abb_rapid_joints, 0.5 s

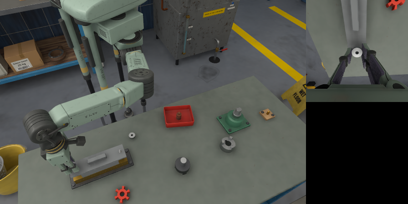R joints 25 107 83 67 77 103 -160, 527 -526 973, 0 0 -100, 91 -42 0, 26. Torso joints 599. Base. Camera 958 -509 1670, -48 43 -77, 68 73 -2
MoveAbsJ [25.0,107.3,82.6,67.2,76.8,103.3,-160.2], vmax, fine, tool0;
g_MoveTo 26.2;
Set_torso [598.6];
Set_base [0.0,0.0,0.0];

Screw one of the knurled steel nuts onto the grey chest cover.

MoveAbsJ [24.9,106.9,82.8,67.5,76.9,102.9,-160.3], vmax, fine, tool0;
g_MoveTo 22.2;
